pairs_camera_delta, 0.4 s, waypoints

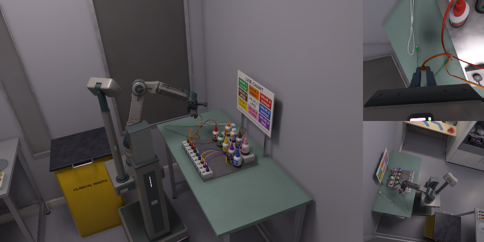R 102 -38 2153, 15 51 85, 2 85 -52, 13. Base. Camera 1295, -9 -85 -53

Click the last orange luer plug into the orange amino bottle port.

position x=+86 y=-16 z=-56 rotation rx=-0.1 ry=-2.6 rz=-21.9 grip=-13 | base forward=+0 left=+0 turn_left=+0.0
